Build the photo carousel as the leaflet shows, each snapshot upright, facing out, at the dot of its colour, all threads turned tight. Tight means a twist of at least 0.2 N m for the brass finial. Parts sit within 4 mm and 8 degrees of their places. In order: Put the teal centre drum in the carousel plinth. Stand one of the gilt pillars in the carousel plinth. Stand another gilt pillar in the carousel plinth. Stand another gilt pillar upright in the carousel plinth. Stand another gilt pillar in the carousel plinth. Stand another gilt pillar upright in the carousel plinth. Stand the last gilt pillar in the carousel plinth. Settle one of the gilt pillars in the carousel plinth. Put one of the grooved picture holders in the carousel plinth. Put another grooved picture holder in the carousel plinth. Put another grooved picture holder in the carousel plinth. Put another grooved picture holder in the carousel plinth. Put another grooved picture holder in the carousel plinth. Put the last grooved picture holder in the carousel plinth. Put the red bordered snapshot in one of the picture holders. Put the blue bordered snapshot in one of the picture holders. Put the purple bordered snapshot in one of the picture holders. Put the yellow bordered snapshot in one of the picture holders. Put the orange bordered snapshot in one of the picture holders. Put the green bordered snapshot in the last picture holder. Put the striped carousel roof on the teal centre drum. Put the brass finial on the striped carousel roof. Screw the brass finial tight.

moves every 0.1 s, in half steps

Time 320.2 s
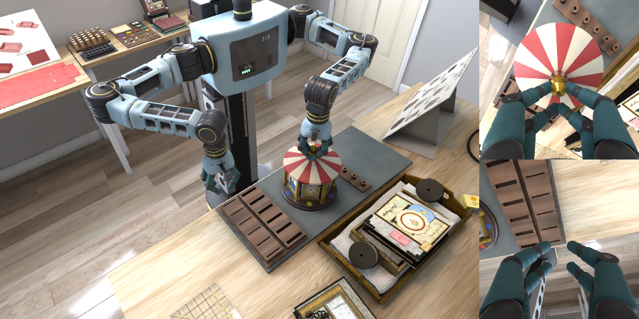C545 R474671396500600500409500458022t519481631i519519631m481519631r481481631e403611423 L543664418500600500591500459011t519513629i519485629m481494630r481503630e586616481

L485504519500636500500t500477487i500535477m500536471r500464470
L488504522500636500500t500476487i500536477
L492504525500638502500i500537475m500537469r500463468
L497504528500638500500t500475486i500538474m500538468
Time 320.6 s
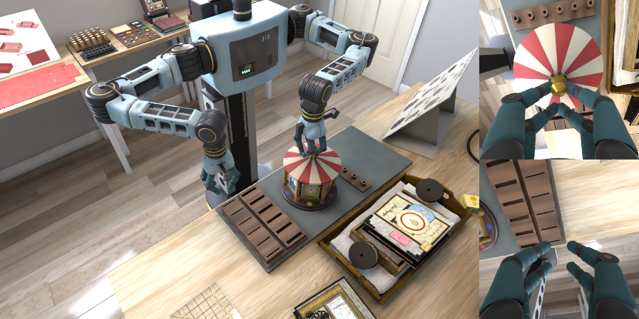C545 R474671396500600500409500458022t519481631i519519631m481519631r481481631e403611423 L541664420500600500534500406011t519513629i519486629m481494630r481503630e587615482

L501504527500638500500
L506504526500636500500
L510504525502636500500
L514504524502636500500
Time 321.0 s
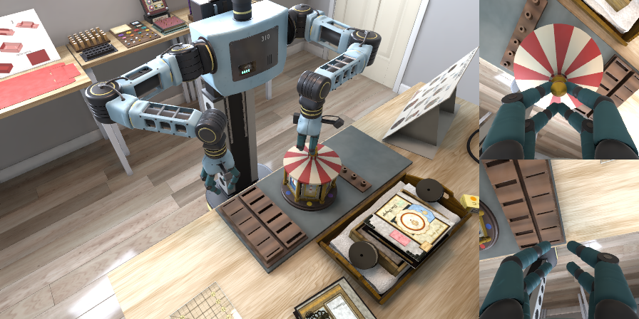C545 R474671396500600500409500458022t519481631i519519631m481519631r481481631e403611423 L541664424501600499456500410011t519513629i519486629m481494630r481503630e589615484

L519504521502636500500
L522504518502636500500
L526504513502636500500
L527504509502636500500
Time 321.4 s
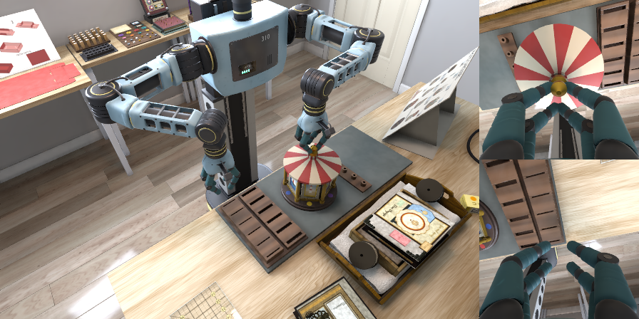C545 R474671396500600500409500458022t519481631i519519631m481519631r481481631e403611423 L543664427500600499405500469011t519513629i519486629m481494630r481503630e592615486

L526504504502636500500
R501498502 L527504501502636500500
L524504494502636500500
L523504491500636500500
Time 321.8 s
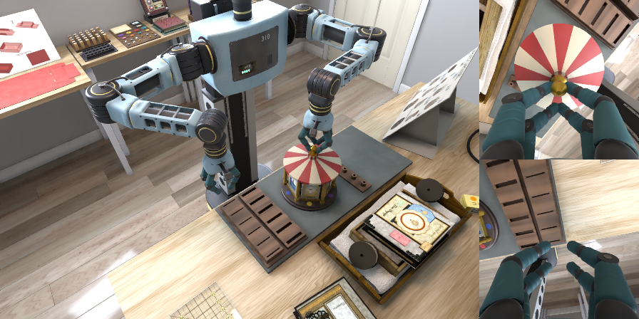C545 R474671396500600500409500458022t519481631i519519631m481519631r481481631e403611423 L547665427500600500411500547011t519513629i519486629m481494630r481503630e594614488

L520504487500636500500
L517504484500638498500
L511504482500638498500
L507504481500634498500
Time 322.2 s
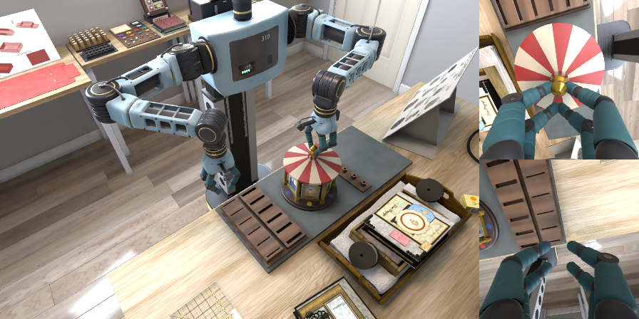C545 R474671396500600500409500458022t519481631i519519631m481519631r481481631e403611423 L550665424500600500472500596011t519513629i519486629m481494630r481503630e593614487

L503504482500618500500
L499504487500596500500
L500504494500562500500
L500504498500532498500
